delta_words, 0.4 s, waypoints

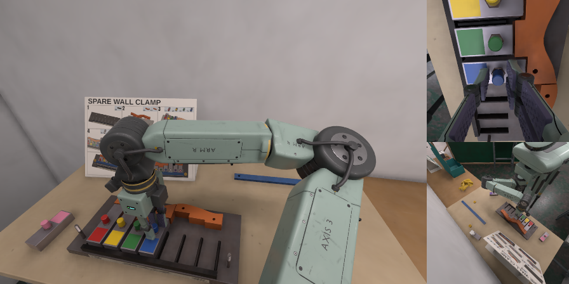R -146 411 257, 1 100 -2, 24 2 97, 24. Base. Camera 481, 0 54 84, 100 0 0

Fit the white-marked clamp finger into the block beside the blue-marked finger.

R up 8 tipaway 0 open 1
